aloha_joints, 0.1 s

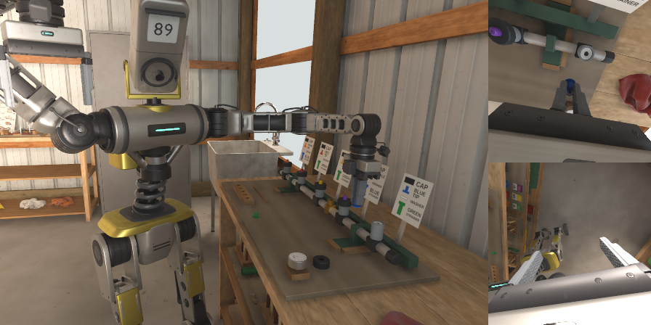R joints 17 137 17 108 -33 104 -154, 255 -311 467, 0 0 -100, 0 -100 0, 110. L joints 91 55 -86 78 90 -95 83, 507 362 194, 0 0 -100, 87 -50 0, 13. Torso joints 471. Base. Camera 909 -460 499, -71 67 -23, 68 73 2
[1.592, 0.966, -1.508, 1.367, 1.569, -1.654, 1.447, 0.12, 0.303, 2.391, 0.301, 1.889, -0.577, 1.809, -2.695, 1.00, 0.471, 0.000, 0.000, 0.000]

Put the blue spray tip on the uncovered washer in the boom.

[1.585, 0.861, -1.504, 1.106, 1.542, -1.644, 1.290, 0.08, 0.305, 2.391, 0.301, 1.890, -0.577, 1.810, -2.695, 1.00, 0.471, 0.000, 0.000, 0.000]
